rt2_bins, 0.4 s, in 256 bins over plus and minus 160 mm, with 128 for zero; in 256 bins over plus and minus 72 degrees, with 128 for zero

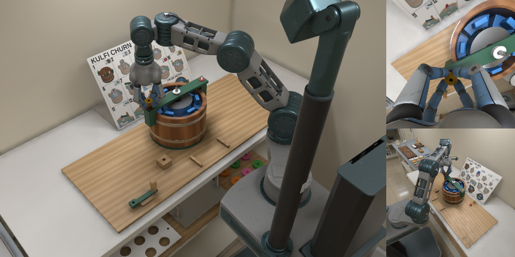R 543 188 222, 0 0 -100, -93 -38 0, 22, tips 0 -19 156, 20 0 157, 0 22 157, -21 0 157. Base. Camera -372 686 1039, 59 -44 -68, -60 -80 0

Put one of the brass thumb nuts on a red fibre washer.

0 128 128 125 128 128 128 244 128 128 128 128 128 128 128 128 128 128 128 128 128 128 128
